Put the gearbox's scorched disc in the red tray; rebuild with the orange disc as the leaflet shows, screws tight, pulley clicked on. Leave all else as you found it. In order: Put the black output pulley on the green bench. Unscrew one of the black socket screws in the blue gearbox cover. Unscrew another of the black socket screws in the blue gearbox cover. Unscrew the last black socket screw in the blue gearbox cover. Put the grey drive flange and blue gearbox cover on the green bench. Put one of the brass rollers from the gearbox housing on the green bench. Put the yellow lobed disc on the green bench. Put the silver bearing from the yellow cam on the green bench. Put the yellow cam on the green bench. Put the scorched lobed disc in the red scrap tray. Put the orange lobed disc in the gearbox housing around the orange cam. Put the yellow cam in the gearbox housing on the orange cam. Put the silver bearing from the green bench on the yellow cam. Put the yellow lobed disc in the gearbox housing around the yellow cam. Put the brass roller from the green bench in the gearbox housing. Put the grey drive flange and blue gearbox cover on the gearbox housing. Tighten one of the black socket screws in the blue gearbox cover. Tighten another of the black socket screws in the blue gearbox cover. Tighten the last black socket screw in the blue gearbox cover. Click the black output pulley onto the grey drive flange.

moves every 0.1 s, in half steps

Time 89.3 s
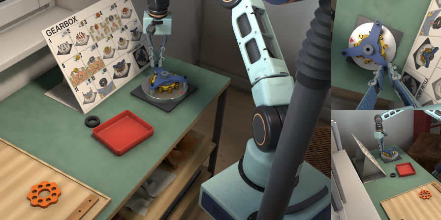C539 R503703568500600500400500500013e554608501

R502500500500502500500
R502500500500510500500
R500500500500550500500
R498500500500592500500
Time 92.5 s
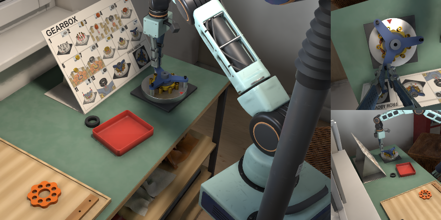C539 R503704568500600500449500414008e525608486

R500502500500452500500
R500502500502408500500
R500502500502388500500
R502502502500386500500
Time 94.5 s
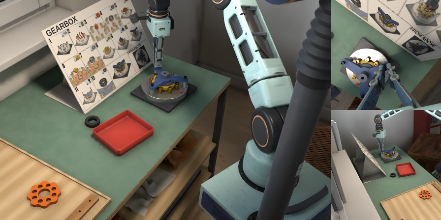C539 R504703568501600500463500593008e548606497

R496502500500384502500
R496502498500386502500
R496502498500386502500
R496502498498394502500
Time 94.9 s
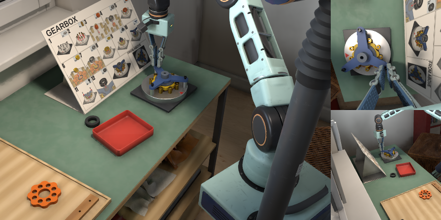C539 R504703568501600501409500541008e552607500

R498502498498432500500
hold
hold
R498502498500500500500
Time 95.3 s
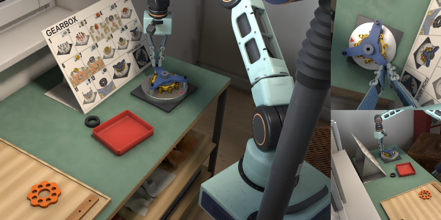C539 R504703568501600500400501501008e554608501

R498502498500500500514
R498502498500500500507
hold
hold
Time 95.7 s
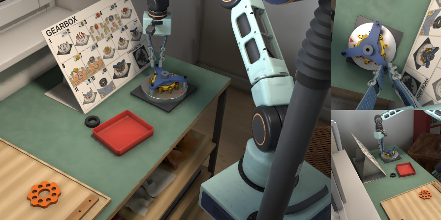C539 R503704568501600500400501501015e554608501

R500500500500506500500
R500500500500544500500
R500500500500588502500
R500500500500610500500
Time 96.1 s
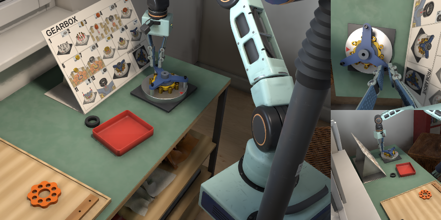C539 R503704568500600500403500525015e552607500

R502500500498614500500
R500500500500614500500
R500500500500614500500e486494491
R500500500500614500500
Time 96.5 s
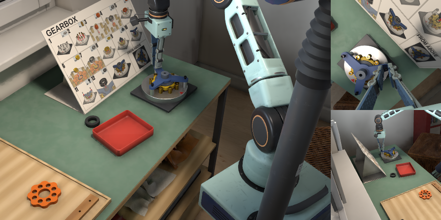C539 R503704568500600500466500594015e548606497

R500500500500616500500
R500498500498616500500
R500500500498616500500
R500500502500614500500
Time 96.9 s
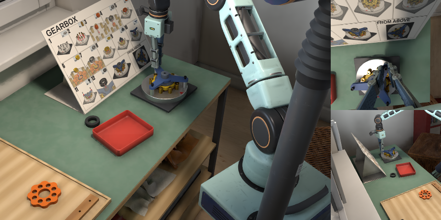C539 R503704568500600500541500591015e544605495

R500500500500614500500
R500500500500614500500
R500502500498614500500
R500500500498616500500
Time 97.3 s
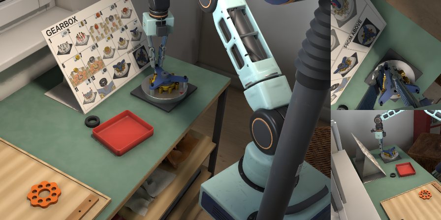C539 R503704568499600500598501517015e539604492

R500500500500614498500
R500500500500616498500
R500502500500616500500
R500500500500614500500
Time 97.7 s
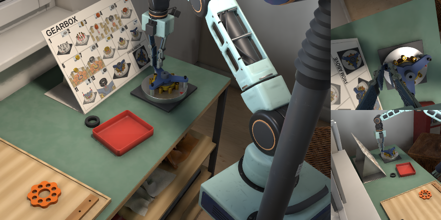C539 R503704568500600500576500435015e533605490

R500500500500612500500
R500500500500614500500
R500500500498614500500
R500500500498614500500
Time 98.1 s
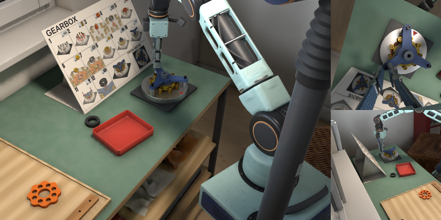C539 R503704568500600500500500400015e528606488

R500502500500608500500
R500500500500572500500
R500500500500528500485
hold
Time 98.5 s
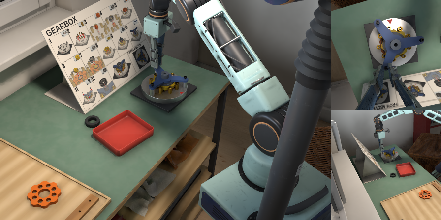C539 R503704568500600500449500414015e525608486

hold
hold
R500500500500494500500
R500500500500456500500
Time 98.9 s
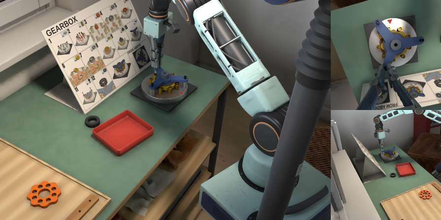C539 R503704568500600500450500413008e525608486

R500500500502412500500
R500498500502390500500
R500498502500386500500
R500498502500386500500
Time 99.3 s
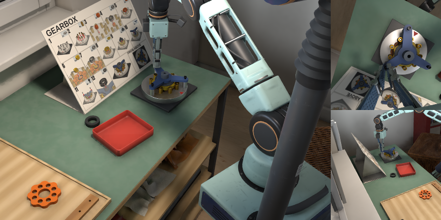C539 R503704568501600500524500403008e529606488

R500500502500386502500
R500500502500384502500
R500500502500386500500
R500500502502384500500
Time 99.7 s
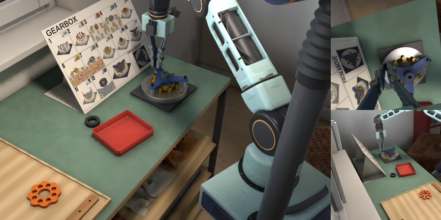C539 R503704568501600500590499456008e534605490

R500500504502386502500
R498500504500384502500
R498500504500384502500
R498500504502386502500
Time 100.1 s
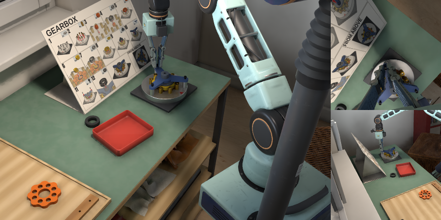C539 R504704568500600499592500540008e540605493

R498500502502386502500
R496500502500386500500
R496500502500384500500
R496500502500386502500
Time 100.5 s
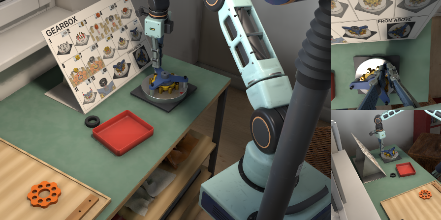C539 R504704568501600499528500596008e544605495

R496500502500386502500
R496500500500386502500
R496500500500384502500
R496500500500386502500
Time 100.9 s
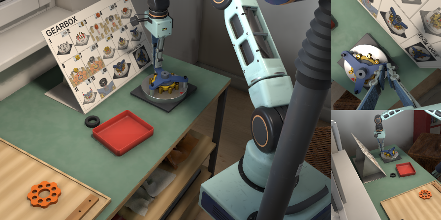C539 R504704568501600500445501584008e549606498

R496500500500384502500
R496500498500386502500
R498500498500390502500
R498500498498428502500
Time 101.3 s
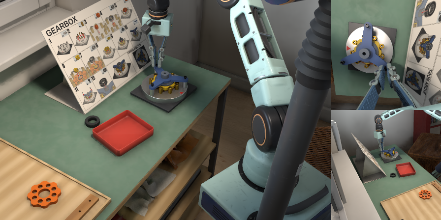C539 R504704568501600501401501514008e553608500

hold
R498500498500496500500
hold
R498500498500500500514
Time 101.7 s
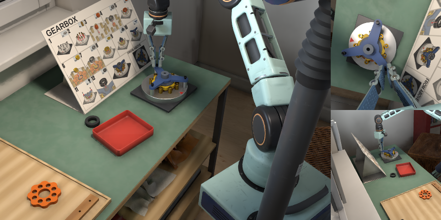C539 R504704568501600500400500501008e554608501

R498500498498500500506
hold
hold
R500500502500506500500
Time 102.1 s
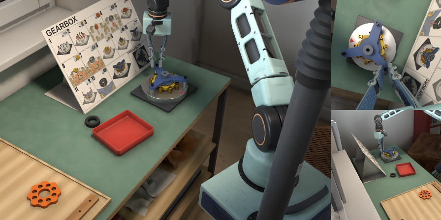C539 R503704568500600500400500501014e554609501

R500500500500544500500
R500500500500588500500
R502498500502610500500
R502500502500616500500e488490491
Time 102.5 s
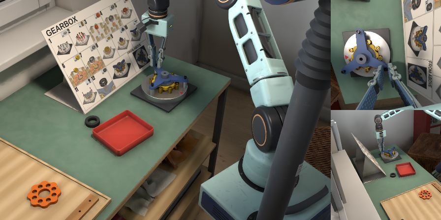C539 R503704568500600500415500553014e551607499

R500500500500616500500
R500502500500614500500
R500500500500616500500
R500498500498616500500
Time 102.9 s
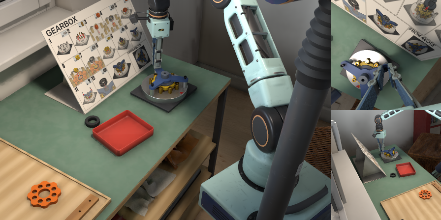C539 R503704568500600500476500597014e547605497

R500498500498614500500
R500500500500614498500
R500500500500614498500
R500500500500614500500
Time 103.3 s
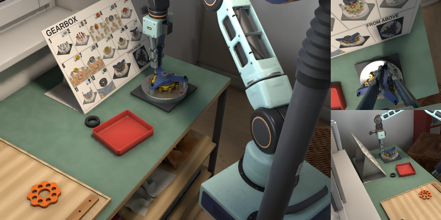C539 R503704568500600500567500574014e542604494

R500500500500616500500
R500500500500614500500
R500502500500614500500
R500502500500614500500
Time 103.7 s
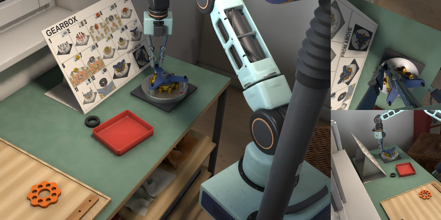C539 R503704568500600500600500495014e537604491

R500500500498614500500
R500500500498614500500
R500500500500614500500
R500500500500614500500
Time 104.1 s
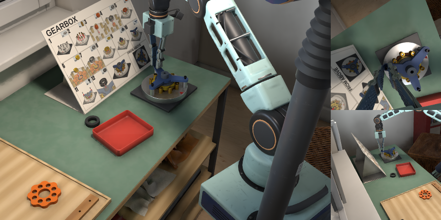C539 R503704568500600500561500421014e532605489

R500500500500616500500
R500500500500614500500
R500500500498614500500
R500500500498610500500
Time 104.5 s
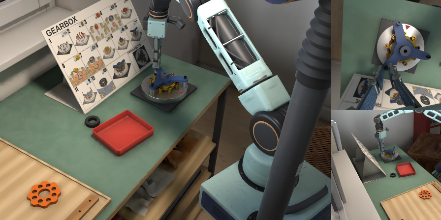C539 R503704568500600500478500402014e527607487

R500502502500570498500
R500500500500526498485
R500500500500504500500
hold
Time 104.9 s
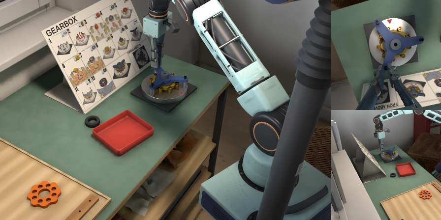C539 R503704568500600500449500414009e525608486

hold
R500500500500494500500
R500500500500456500500
R500500500502412500500
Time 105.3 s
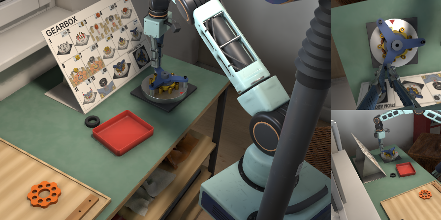C539 R503704568500600500461500408008e526607487

R500500500502390500500
R502500502500386500500
R502500502500384500500
R500500502500386502500
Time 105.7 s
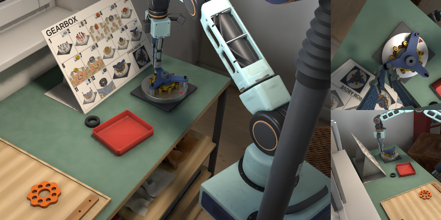C539 R503704568500600500544500410008e530605488

R500500502500386502500
R500500504500386500500
R500500504502384500500
R500500504502386502500
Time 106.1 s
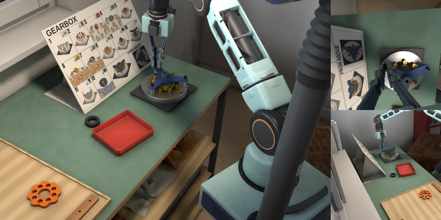C539 R503704567501600500597499476008e535605491

R498500504502386502500
R498500504500386502500
R498500504500386502500
R496500504502384502500
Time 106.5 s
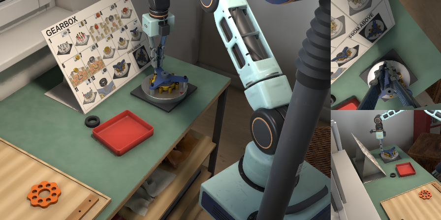C539 R504704568500600499587500549008e541604494

R496500504502386502500
R496500502502386502500
R496500502502384502500
R496500502500384502500
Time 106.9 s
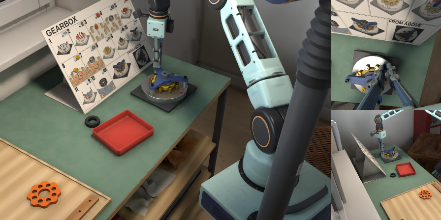C539 R504704568500600500507500600008e546605496

R496500500500384500500
R496500500500386502500
R496500500500386502500
R496500498500384502500
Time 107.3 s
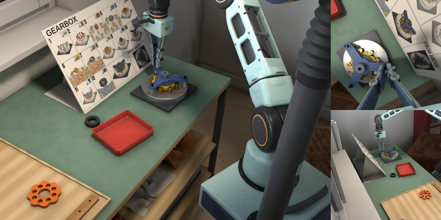C539 R504704568501600500428500569008e550606499

R496500498500386502500
R496500498500390502500e525514515
R498500498500428500500
R498500498
